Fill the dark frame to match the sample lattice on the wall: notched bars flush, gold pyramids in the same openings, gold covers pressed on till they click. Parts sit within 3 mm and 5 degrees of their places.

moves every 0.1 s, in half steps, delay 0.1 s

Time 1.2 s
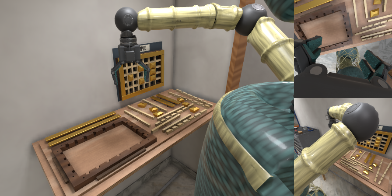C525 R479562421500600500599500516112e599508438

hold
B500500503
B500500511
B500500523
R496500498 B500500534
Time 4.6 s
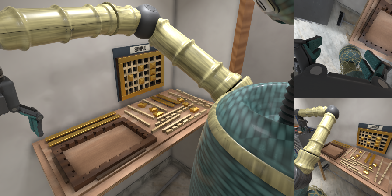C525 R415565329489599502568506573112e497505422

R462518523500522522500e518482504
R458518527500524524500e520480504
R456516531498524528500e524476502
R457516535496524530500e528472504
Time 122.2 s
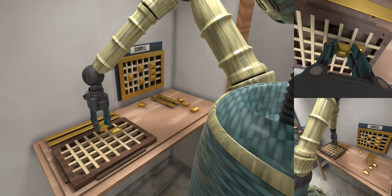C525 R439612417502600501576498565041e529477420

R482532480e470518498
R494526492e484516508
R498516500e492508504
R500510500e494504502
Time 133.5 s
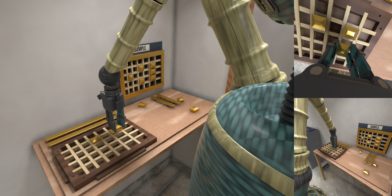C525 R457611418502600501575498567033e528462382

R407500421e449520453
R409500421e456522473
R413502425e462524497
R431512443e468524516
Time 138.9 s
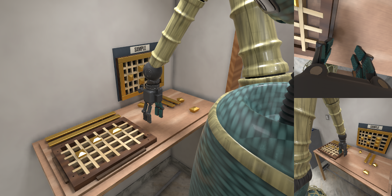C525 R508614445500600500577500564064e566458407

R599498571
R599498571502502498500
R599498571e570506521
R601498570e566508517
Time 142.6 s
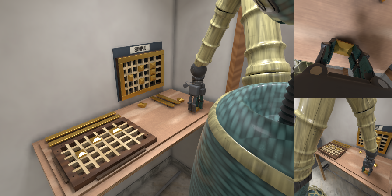C525 R567624485501600500579499561049e587465424

R498454498
R484446488e477474450
R460444475e457470441
R429456457500498500500
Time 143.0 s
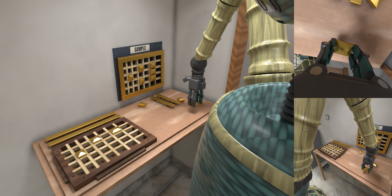C525 R563613482501600501579499561049e583459413

R407478443
R397494436498498500500
R393500434498498500500
R393500432500498502500
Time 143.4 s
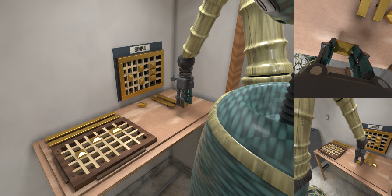C525 R544610471502600501578498562049e572456406

R395500432500498502500
R393498434
R391500432498498502500
R391500432
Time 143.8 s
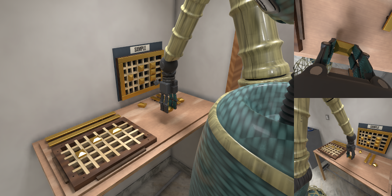C525 R517611455502600501577498563049e554456394

R393500432498498502500
R395500434
R391500434500498502500
R391500434500496502500
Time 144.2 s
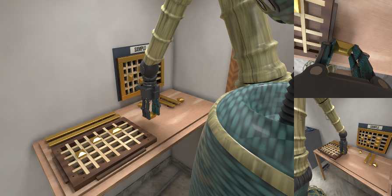C525 R494611440502600501576497564049e540457383

R391500434e456512471
R397500436
R401502439498498502500
R417512449
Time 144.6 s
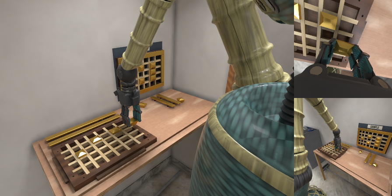C525 R471611426502600501575497566049e528461375

R447528467
R470534482
R488528494
R496518498500500502500
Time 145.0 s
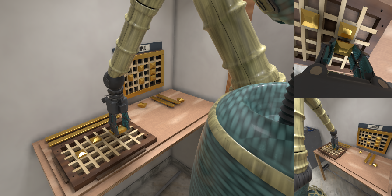C525 R463617421502600501575498566049e521464374

R500510500
R500504500
hold
R500500500
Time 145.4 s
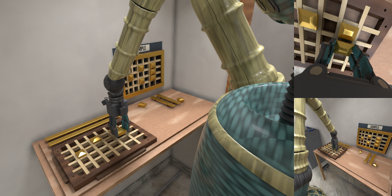C525 R463619421501600501575498566049e520465376

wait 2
R502504500
R502508500
R500510500
R500510500
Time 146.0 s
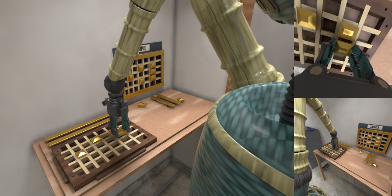C525 R463620421501600501575499566049e519466377

R500510500
R500512500
R500512500
R500510500
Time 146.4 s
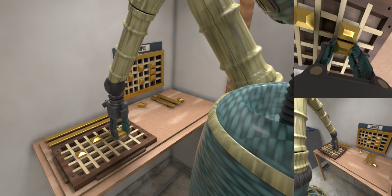C525 R463623421501600501575499566049e518467378

hold
hold
R500502498500500500510
hold
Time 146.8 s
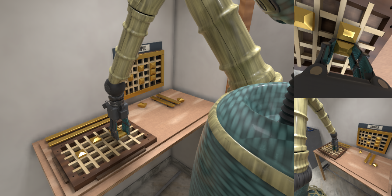C525 R463623421501600501575499566049e517467379

hold
hold
hold
hold
hold
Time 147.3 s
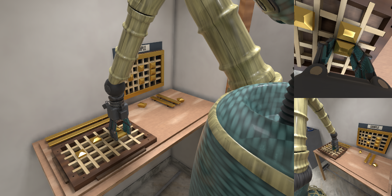C525 R463624421501600501575499566059e517467378

R502488502
R502476506
R506462522500508500500
R513454544500518500505
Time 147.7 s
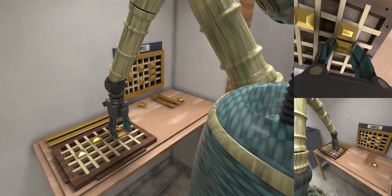C525 R464619423501600501577499564059e520465377

R519466576500530500500
R525486600500538500500
R528498616500544500500
R530500618500546500500
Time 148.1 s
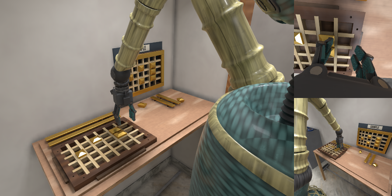C525 R469614444501600500591499541064e522466384

R532500616500546498500
R532500616502546498500
R532500616502546500500
R532500618502546500500
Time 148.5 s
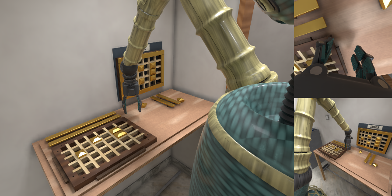C525 R475614466501600499599499511064e519470393

R532500618502544500500
R528500614502544500500
R528500610502542500500
R525504598502538498500
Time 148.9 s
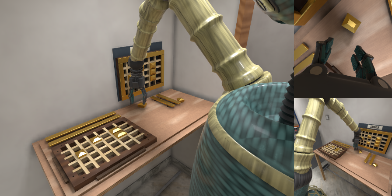C525 R482614492501600499597499477064e517477406

R519518570502528500500
R511530542502516500500
R506528518502508500500
R502520504e486512504
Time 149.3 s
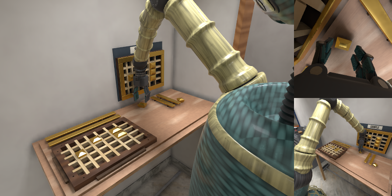C525 R486618506501600499591499460064e514484416

R500512498e488508498
R498506498e496504500
Re500502500
R500500500
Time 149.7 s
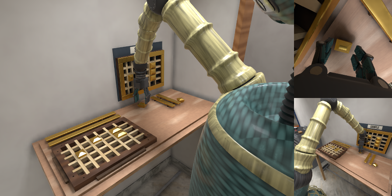C525 R486621506501600500591499459064e512486417

R498500498
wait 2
R500498500
R500502498
R500512496
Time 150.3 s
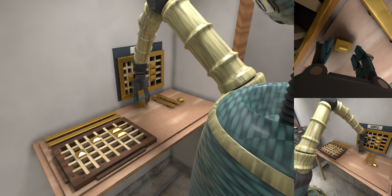C525 R486621506501600500591499459064e512486417

R500520496
R502520500
R502516500
R500512500
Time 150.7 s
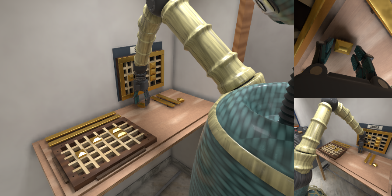C525 R486624505501600500591499459064e512488419

hold
hold
hold
R500500498502500500460
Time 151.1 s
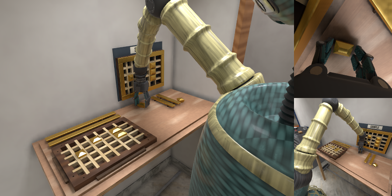C525 R486626505501600500591499459064e511489419

R500500500502500500460
R500500500500500500460
R500498500500500500490
R500496498500500500490
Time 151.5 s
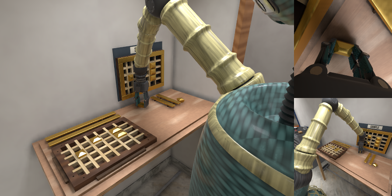C525 R486626505501600500591499459049e511489419

R500486498500500500490
R500476500
R500460498
R500450492500496500500
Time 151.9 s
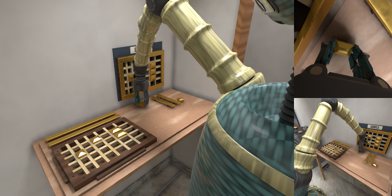C525 R486624505501600500591499459049e512487418

R494444468500488500500
R489448438500478500500
R485466406500468500500
R480486384498460500500
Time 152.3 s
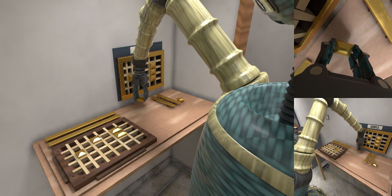C525 R485613499501600501595500468049e516479409

R480496376498456498500
R478500378498456498500
R478500374500456500500
R480498374498458500500
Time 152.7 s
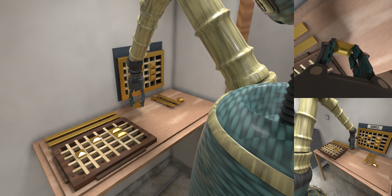C525 R480611472501600501600499500049e520470395

R480498376498456500500
R478500376498456500500
R478500378498458500500
R478500376498456500500
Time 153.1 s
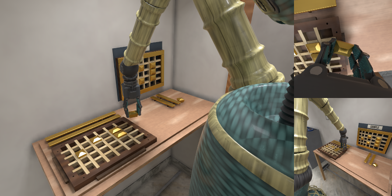C525 R475611442501600502593498536049e526463378

R480500380498458500500
R482504394498462500500
R487520422498472500500
R491534454498484500500
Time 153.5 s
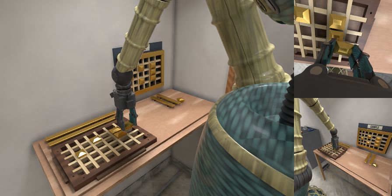C525 R471612417501600502578498562049e528460369

R496534480
R498524494498498500500
R498514496
R498508498
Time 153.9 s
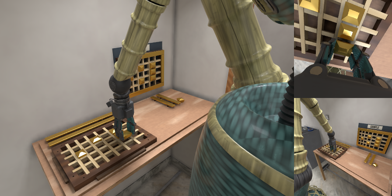C525 R470618413501600501575499566049e525462371

hold
hold
R502498502
hold
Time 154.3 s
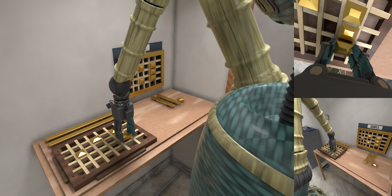C525 R470619413501600501575499566049e524462372

R500500500
hold
R500502498
R502506498500500502500
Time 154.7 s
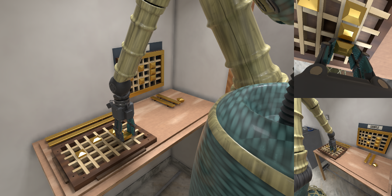C525 R470619413501600501575499566049e524462372

R502510498
R500510500
R500510500
R500512500
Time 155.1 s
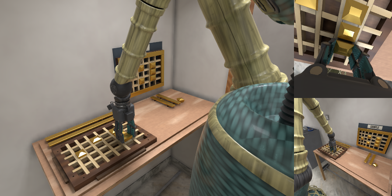C525 R470622413500600501575499566049e523463373

R500514500
R500510498
R500506498
R500504500502500500500
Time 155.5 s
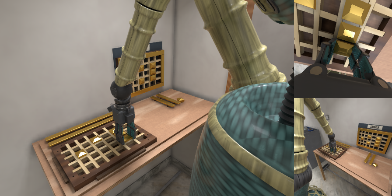C525 R470623413500600501575499566049e522464374

R500504498
hold
R500504500
R500504498500500500510
R500502498
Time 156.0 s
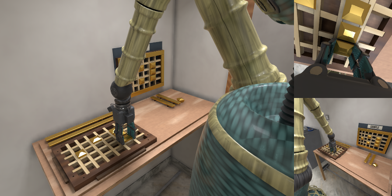C525 R470623413500600501575499566049e522464374

hold
hold
R500498502
hold
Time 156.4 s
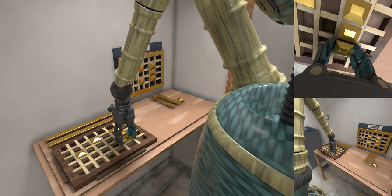C525 R470624413500600501575499566059e522464374

hold
hold
hold
R502488500
R504474504500498500500
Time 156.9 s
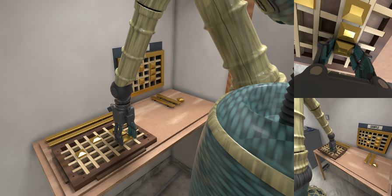C525 R470623413500600501575499566059e523464374

R518460522500492500500
R535456543500486500497e548478515
R553470571500480500500
R569488591500474498500
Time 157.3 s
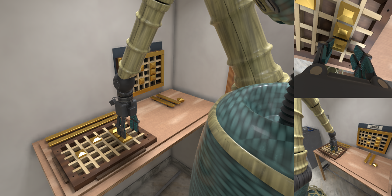C525 R476615420500600501570499572056e533459378

R575498599500470498500
R575500599500470498500
R578498601502470500500
R578498601502472500500
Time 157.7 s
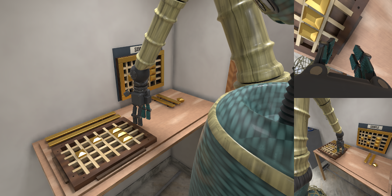C525 R490614439500600500554500584056e544459393

R578500603502470498500
R576500601502470498500
R576500601502470498500
R578500601502470498500
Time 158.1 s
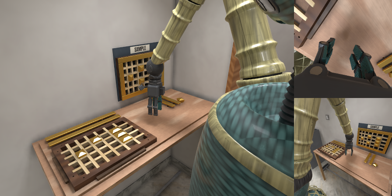C525 R510614464500600500531500595056e565461415

R576498601502472498500
R576498601502472498500
R578498601500470498500
R576500601500470498500
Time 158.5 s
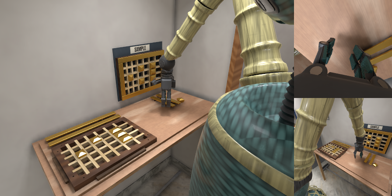C525 R525614484500600500512500599056e579466425

R576500603502470500500
R576498601502470500500
R573498599502472498500
R565500589502474498500e539532533
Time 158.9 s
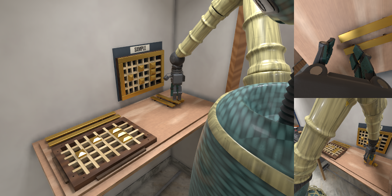C525 R544613508500600499486501599056e601477439

R549514567502480498500e506522526
R533526544502488498500e496520524
R514526522502494500500e496516520
R506520508502498500500e494510512
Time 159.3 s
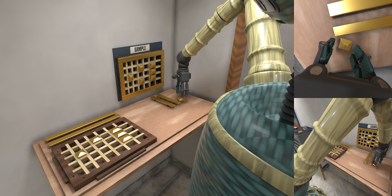C525 R554617521501600499474501596056e603482445

R502512500
R498506498
hold
R498500500
